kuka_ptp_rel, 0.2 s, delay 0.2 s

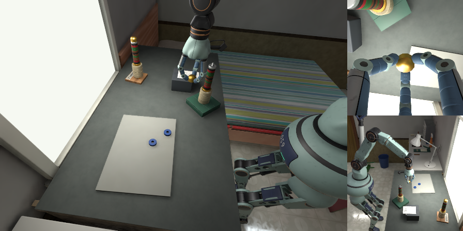R joints 9 20 97 2 54 -91, 482 -74 218, 0 1 -100, 16 99 1, 25, tips 0 -20 146, 18 10 147, -18 11 147. Torso joints 263. Base. Camera 445 460 573, 12 -66 -74, -97 -24 5

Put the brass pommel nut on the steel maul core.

PTP_REL {A1 1.38, A2 -1.30, A3 0.23, A4 -0.03, A5 1.44, A6 -9.33}
GRIP(10.7)
